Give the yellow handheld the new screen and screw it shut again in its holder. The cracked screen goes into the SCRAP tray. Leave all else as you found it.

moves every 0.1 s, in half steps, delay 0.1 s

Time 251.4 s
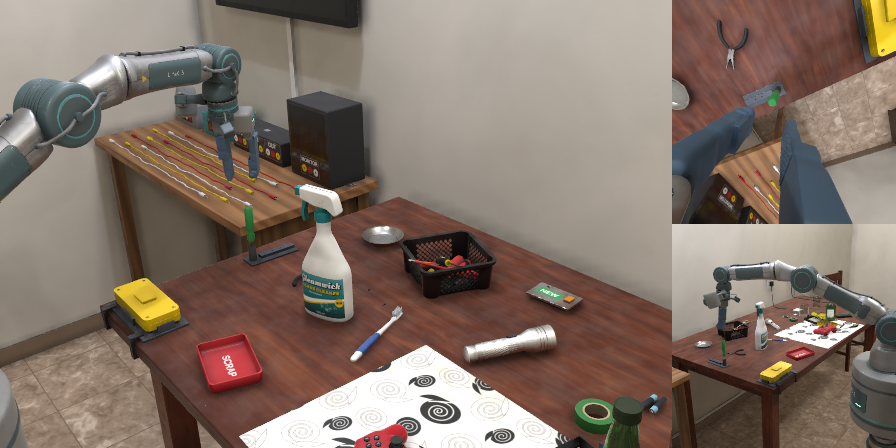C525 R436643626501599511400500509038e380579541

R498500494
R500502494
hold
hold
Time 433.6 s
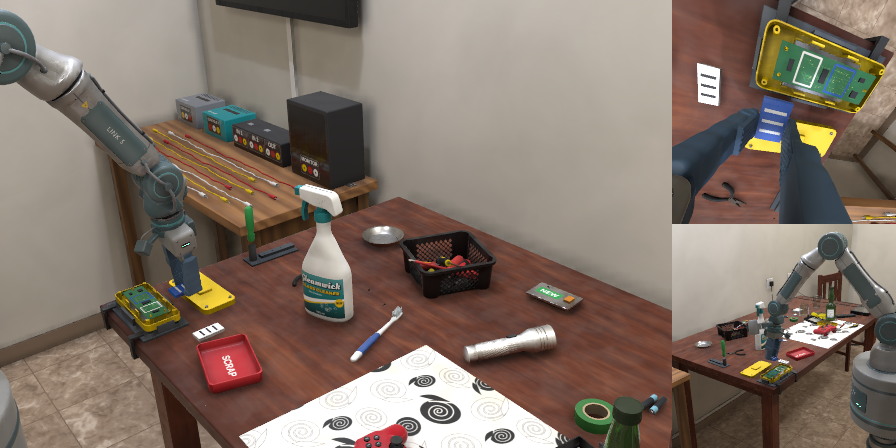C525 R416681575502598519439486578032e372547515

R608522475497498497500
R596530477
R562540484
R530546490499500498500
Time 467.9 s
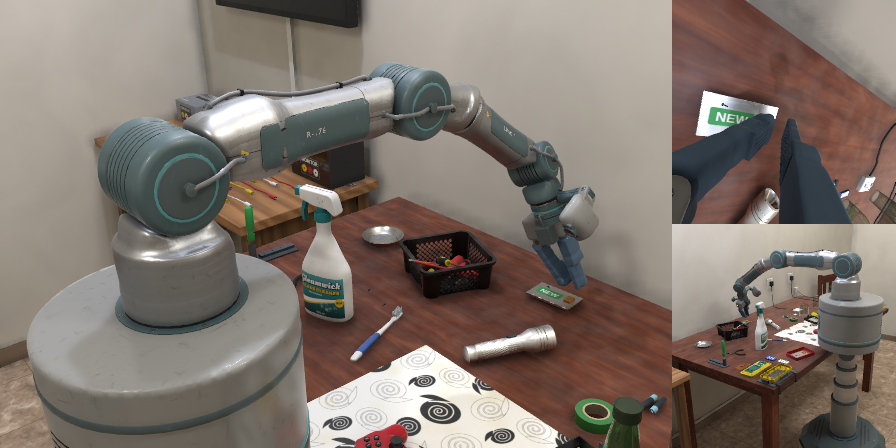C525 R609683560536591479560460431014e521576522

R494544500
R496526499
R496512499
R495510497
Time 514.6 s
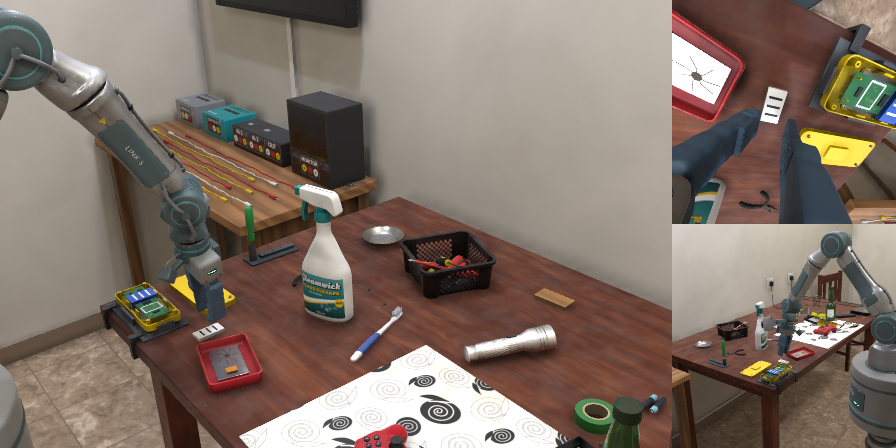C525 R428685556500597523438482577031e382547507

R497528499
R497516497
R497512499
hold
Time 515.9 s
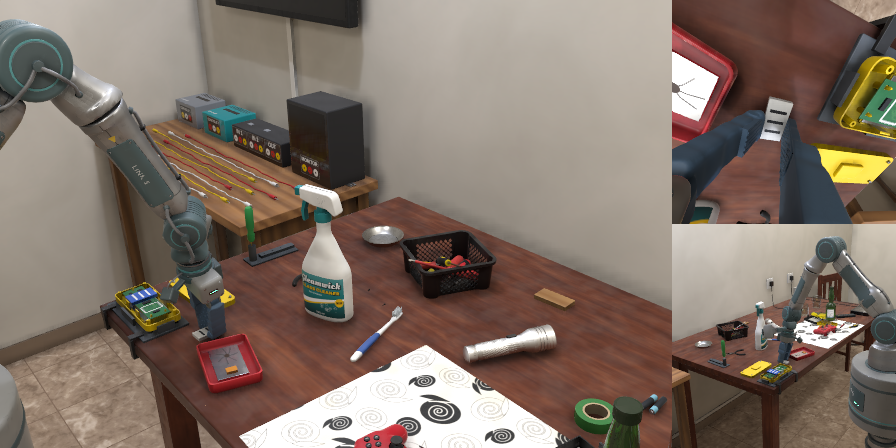C525 R427694556500597523439482577025e386551510

hold
R497488499
R497474499
R496452501
R489440504
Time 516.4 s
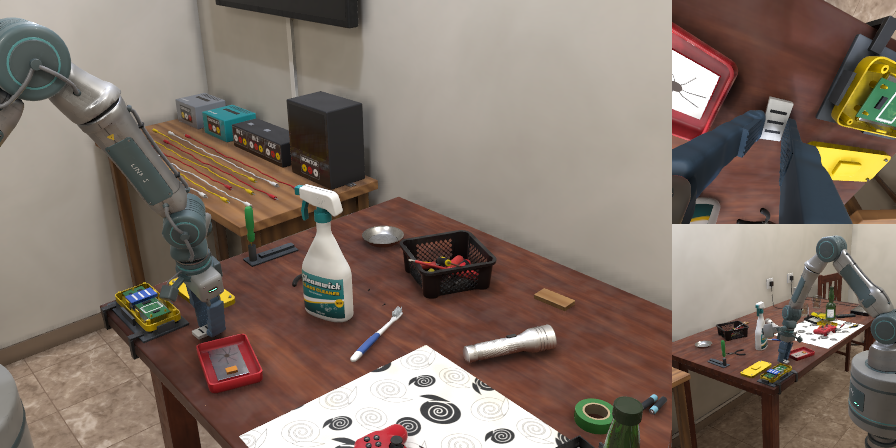C525 R427692556500597523439482577025e385550509

R459444518
R426458533498502501500
R405470544
R402476547
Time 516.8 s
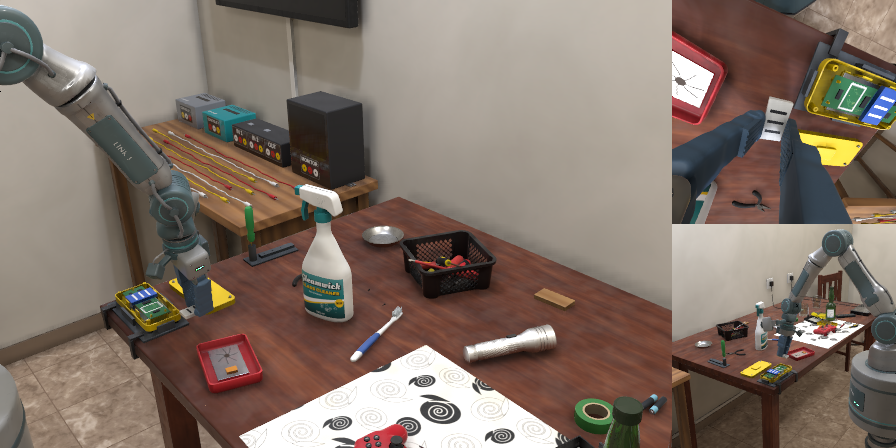C525 R420682559500597523439482577025e376543507

R403484544
R413492541
R438514529
R466530513501502502500
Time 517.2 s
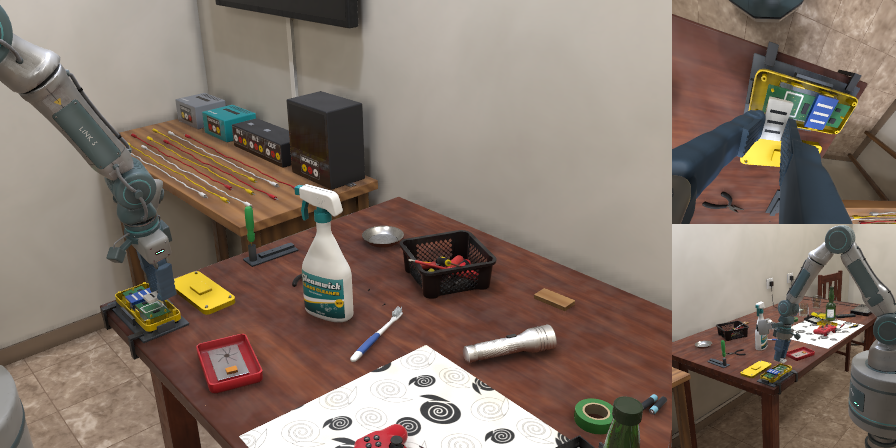C525 R403679568501598522439483578025e365540511

R488526502
hold
hold
hold
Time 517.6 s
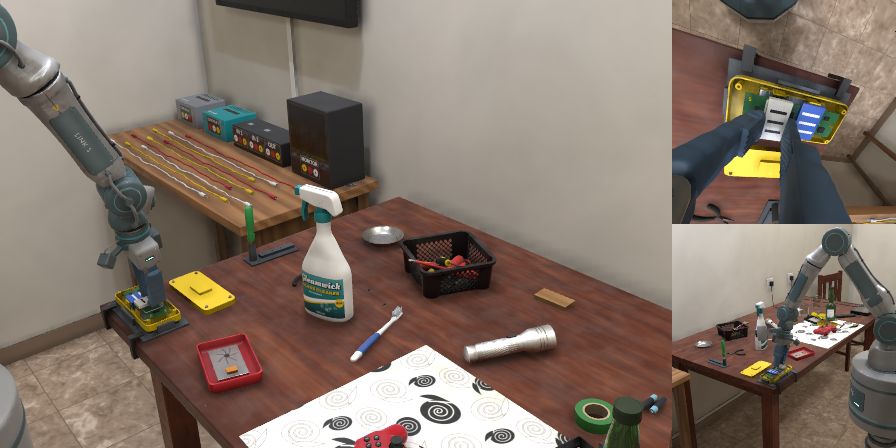C525 R397684571500598522440482578025e365541514

hold
hold
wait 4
R499502498503498501500
R499506498504498501500
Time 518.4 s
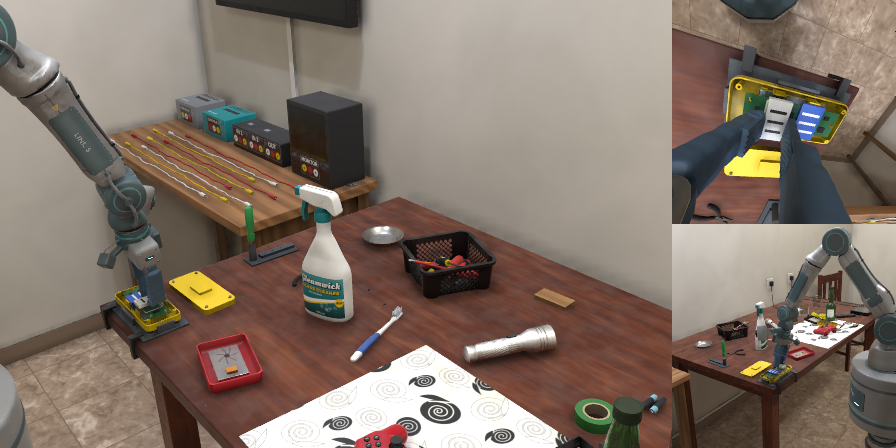C525 R397684571500597522440482578025e365541514

R499508498504500501500
R499506498
R499508498
R497510499
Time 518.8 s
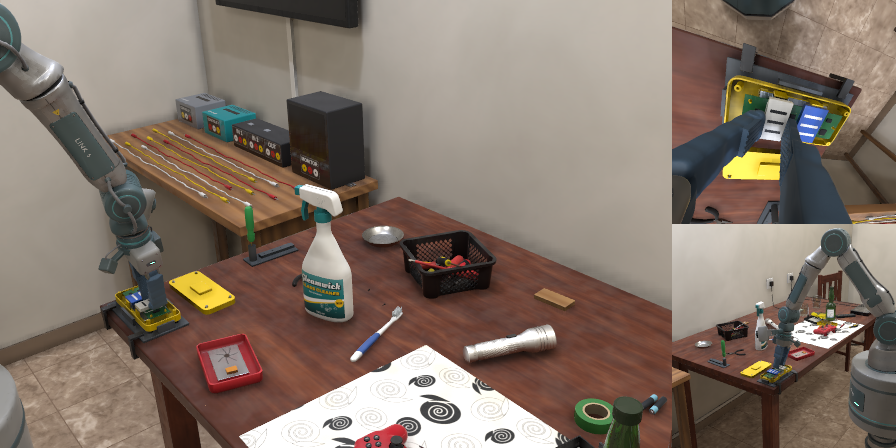C525 R397686571499597525440480578025e366542515

R497512499
R497512499
R497514499
hold
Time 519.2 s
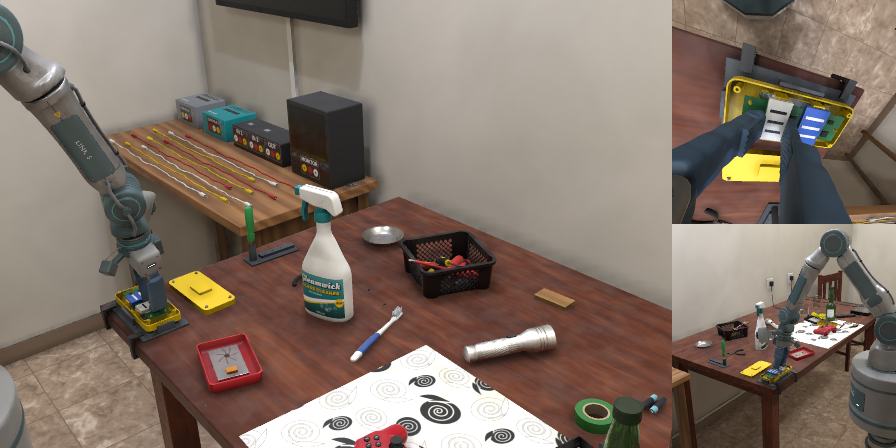C525 R397687571500597525440480577025e367543516

hold
R497504499
R497498499500500500510
R497498499500500500506
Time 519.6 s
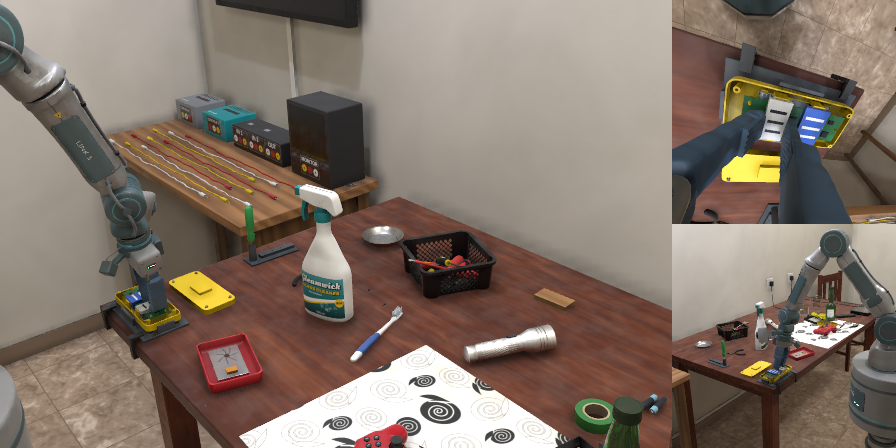C525 R397687571499597525440480577025e367543516

hold
hold
hold
R499500498
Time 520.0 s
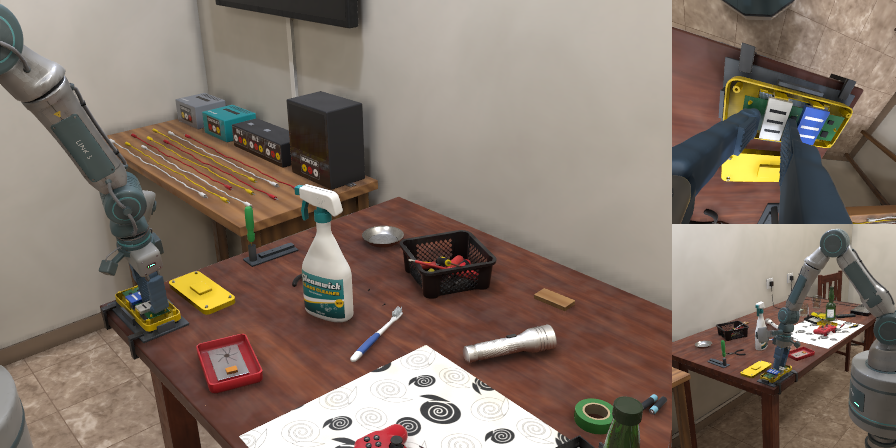C525 R397686571499597524440480578031e367543515

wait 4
R499476498
R501454502500492500540
R509452508498466501540
R517470513496438501540
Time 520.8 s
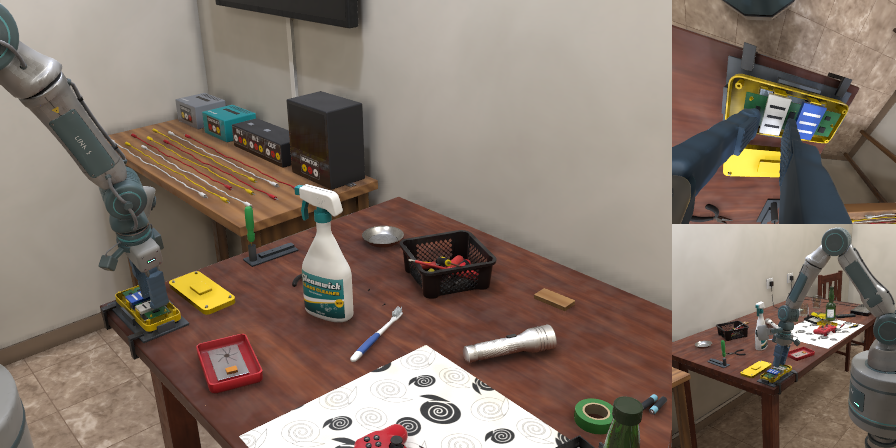C525 R397682571499597524439480577031e365541513

R525488517493420504538
R526496517493414504500
R526500515492414502500
R526498515494414500500
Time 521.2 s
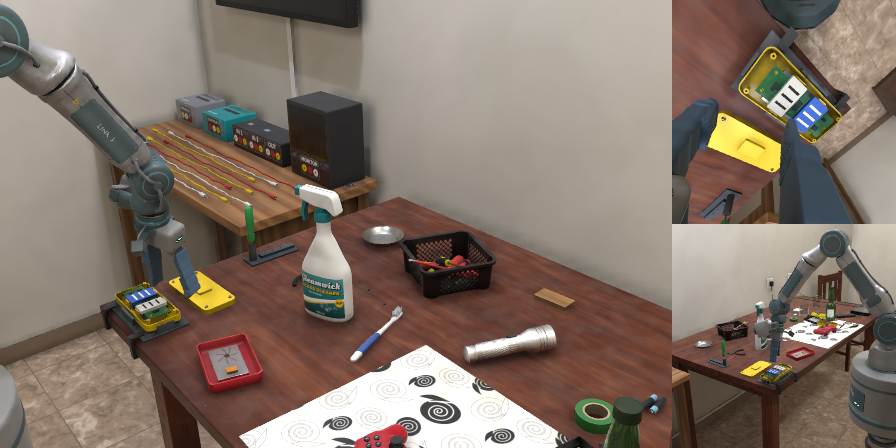C525 R402679574487598517410481538083e370544515

R526498515493414498500
R528498514493414498500
R530500515492416496500
R530502515492420496500
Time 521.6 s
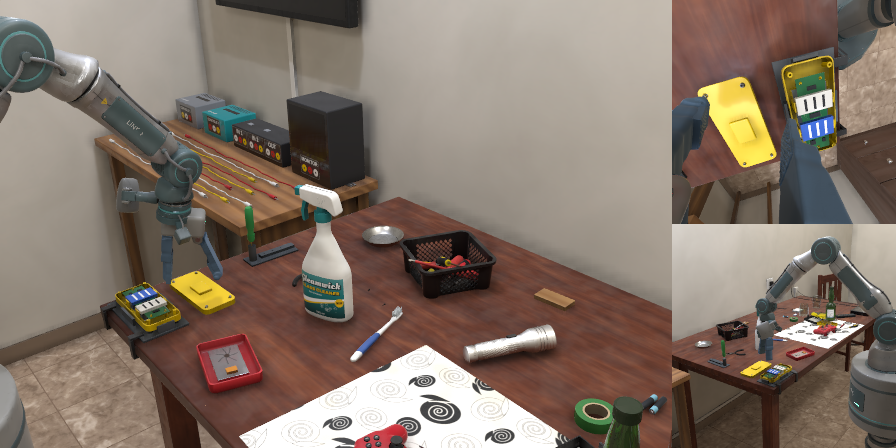C525 R407679577481598501404482480083e375552522

R523518511494436496500
R515532506497456497500
R507526502499478498500
R502510499
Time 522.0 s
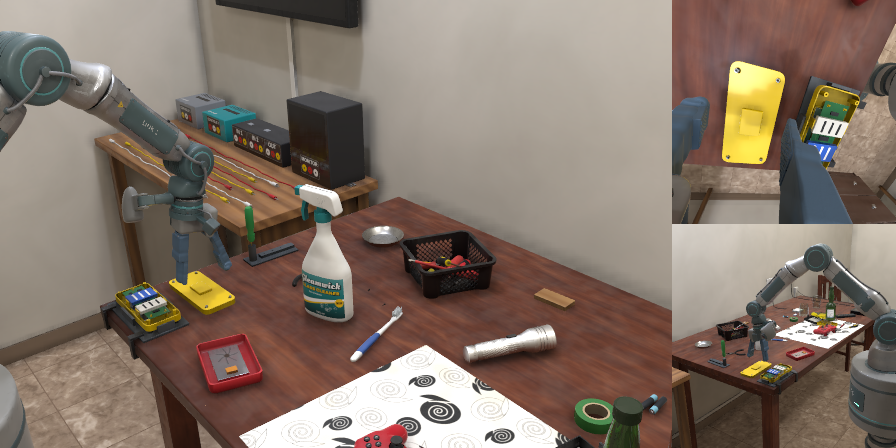C525 R413683580486598490422482440083e377558529

hold
hold
hold
hold
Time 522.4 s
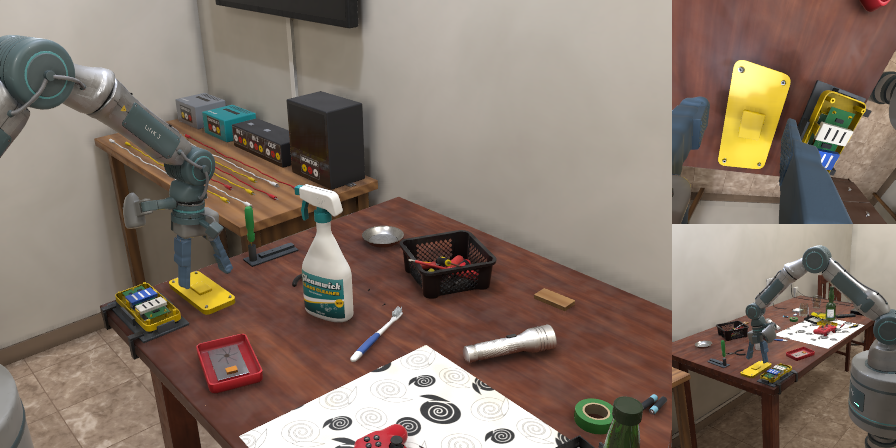C525 R413684580487599489424483438083e377559529

hold
R497520499
R497542499
R497546499
R497528499
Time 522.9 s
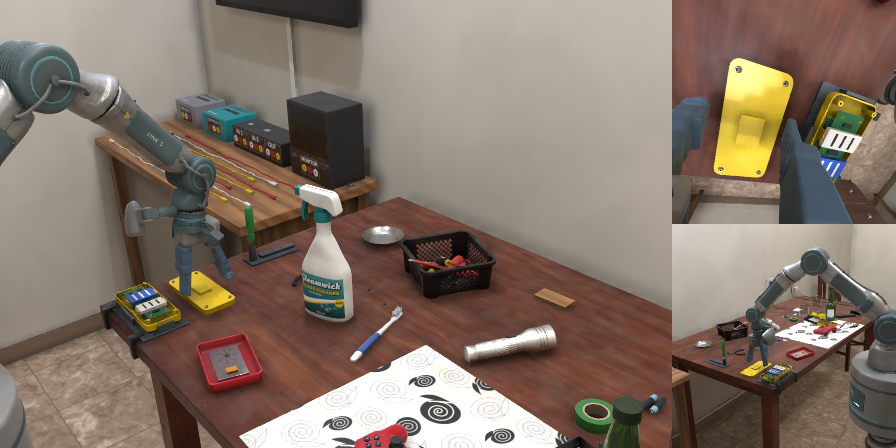C525 R413690580486598489424483438083e379562531

R497514499
R497510497
R499506496
hold
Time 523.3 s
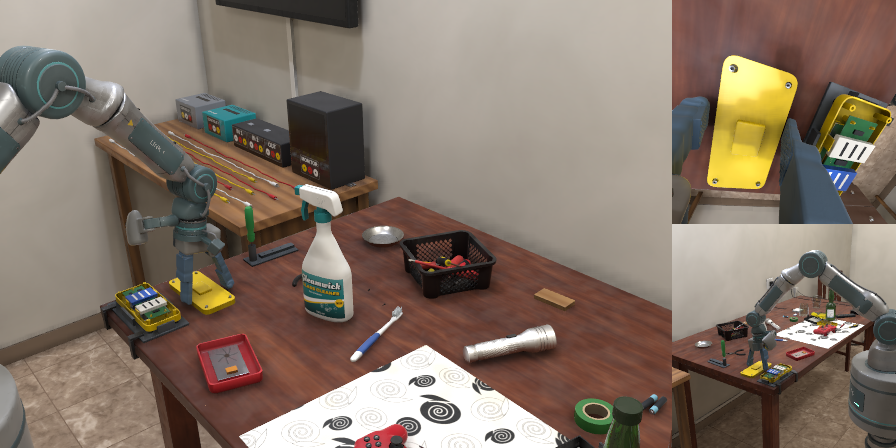C525 R413694580486598489424483438083e380564532

hold
hold
R498498501500500500479
hold
R497498499
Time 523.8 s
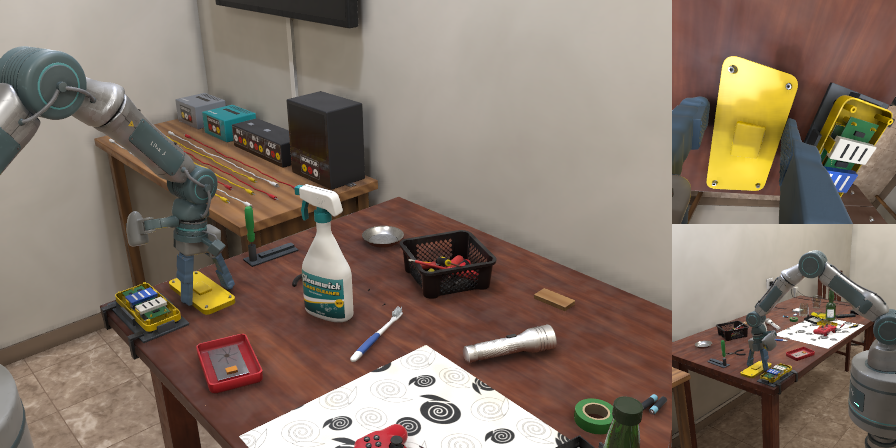C525 R413694580486598489424483438083e380565532

hold
hold
hold
hold
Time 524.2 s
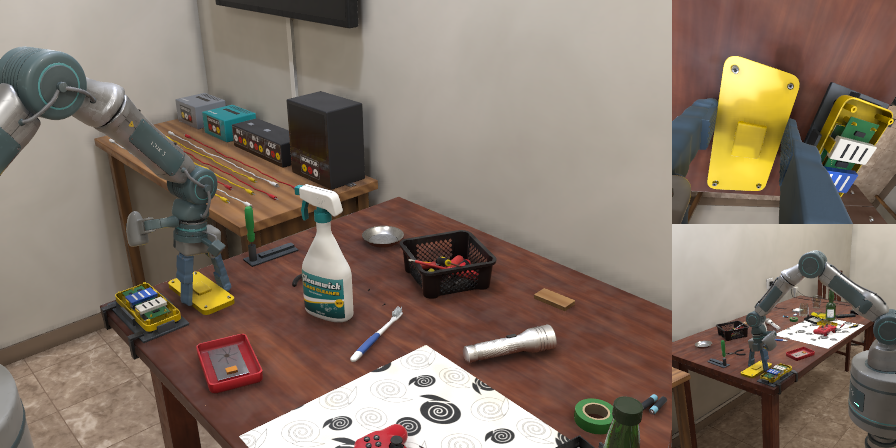C525 R413694580486598489424483438074e380565533

hold
R497486499
R497472499
R497450497
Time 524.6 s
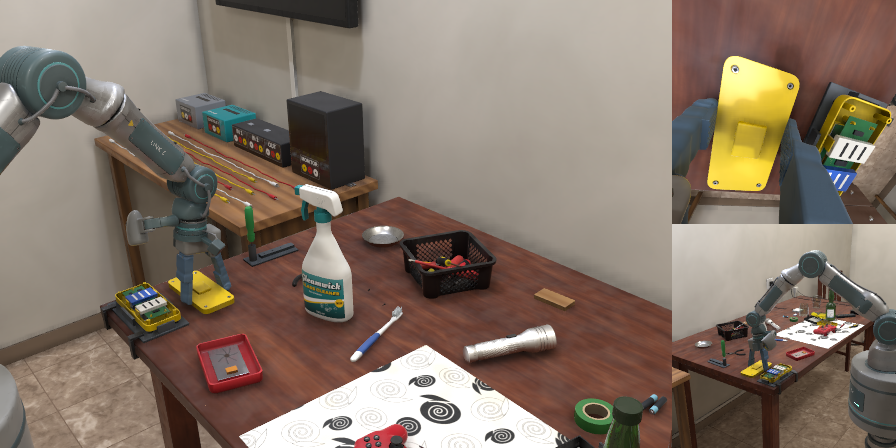C525 R413693580486598489424483438074e380564532

R488436489
R462436468500502500500
R434450446500504500500
R419464432
